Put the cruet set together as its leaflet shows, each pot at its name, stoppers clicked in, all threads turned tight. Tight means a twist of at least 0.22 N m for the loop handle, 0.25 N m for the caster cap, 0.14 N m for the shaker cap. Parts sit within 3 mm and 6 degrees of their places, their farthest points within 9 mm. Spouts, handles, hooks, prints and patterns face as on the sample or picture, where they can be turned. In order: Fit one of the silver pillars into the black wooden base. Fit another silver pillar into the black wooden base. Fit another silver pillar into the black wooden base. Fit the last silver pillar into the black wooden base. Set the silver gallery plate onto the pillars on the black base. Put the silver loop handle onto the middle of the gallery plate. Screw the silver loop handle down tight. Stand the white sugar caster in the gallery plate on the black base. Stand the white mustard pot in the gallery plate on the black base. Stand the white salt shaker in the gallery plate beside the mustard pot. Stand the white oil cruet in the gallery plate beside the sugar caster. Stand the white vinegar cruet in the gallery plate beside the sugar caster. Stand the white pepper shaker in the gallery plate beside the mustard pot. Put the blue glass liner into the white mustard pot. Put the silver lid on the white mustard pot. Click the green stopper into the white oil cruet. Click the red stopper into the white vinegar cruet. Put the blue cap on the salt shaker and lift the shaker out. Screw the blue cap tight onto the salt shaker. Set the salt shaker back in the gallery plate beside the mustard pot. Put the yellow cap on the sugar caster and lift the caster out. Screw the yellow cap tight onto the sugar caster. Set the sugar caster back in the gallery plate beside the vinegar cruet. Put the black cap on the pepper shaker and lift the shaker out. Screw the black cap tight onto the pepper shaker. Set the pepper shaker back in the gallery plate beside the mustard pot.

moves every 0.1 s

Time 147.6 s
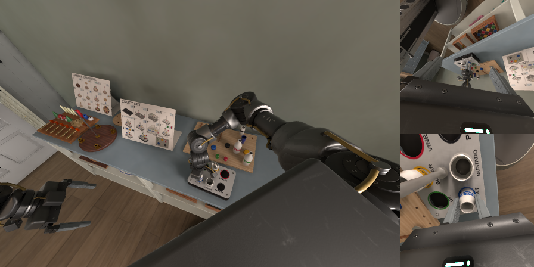C550 R499687327500600500461500408034e545585352 L408627278554582519467500594110e346546212

R500509500
R500507500
R499504500
R500501500
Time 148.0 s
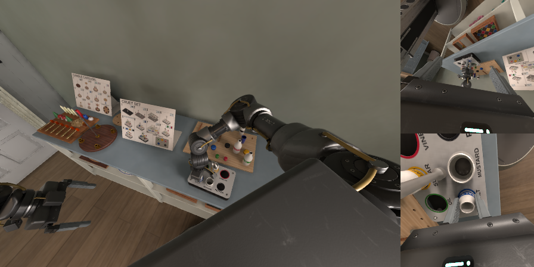C550 R499690327500600500461500408034e545587351 L408627278554582519467500594110e346546213

R500501500
hold
hold
R500501500500500500515
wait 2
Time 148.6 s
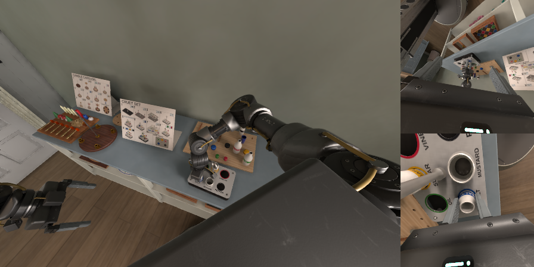C550 R499690327500600500461500408044e545587351 L408627278554582519467500594110e346546213

hold
hold
hold
R500496500
R500490500
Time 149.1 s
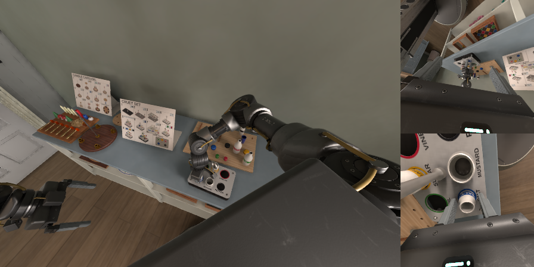C550 R499689327500600500461500408049e545587351 L408627278554582519467500594110e346546213

R500483500
R500478500e500482507
R501473502
R502469507
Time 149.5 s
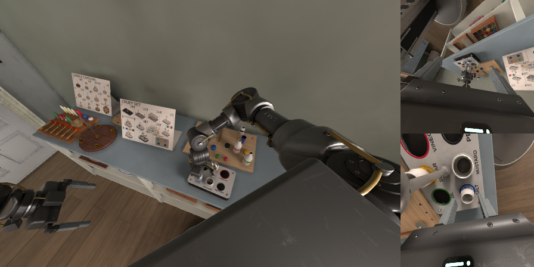C550 R499681328499600500461500408049e545581353 L408627278554582519467500594110e346546213

R504469517
R507474531
R512479541500501500500
R518483545500502500500
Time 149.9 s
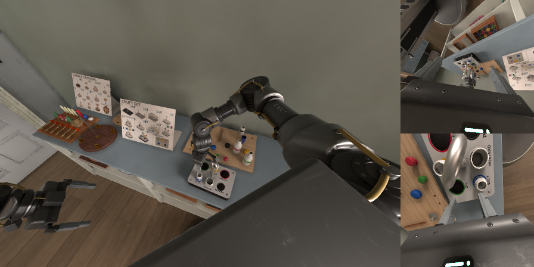C550 R503670340500600500461500408049e552572357 L408627278554582519467500594110e346546213

R527486541500505500497e535480504
R539488534500509500500
R550490526500513500500
R556492517500515500500
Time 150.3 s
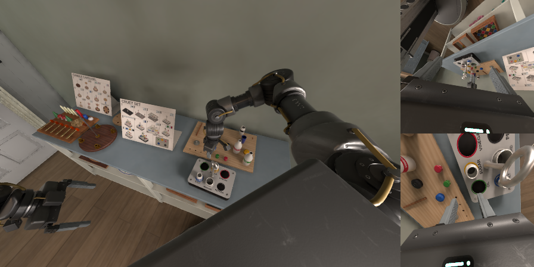C550 R519665353499600500449500414046e569565357 L408627278554582519467500594110e346546212

R559494510500516500496
R560496506500516500500e557493485
R559497504500516500500e555492482
R559497502500517500500e552491479
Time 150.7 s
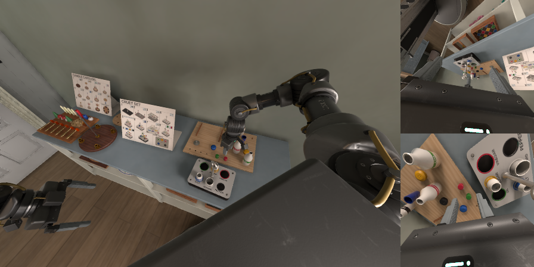C550 R542664355499600500431500428042e591562351 L408627278554582519467500594110e346546212

R558496501500517500496e552493475
R559496502500517499500
R555497502500516500500
R549498502500514500500
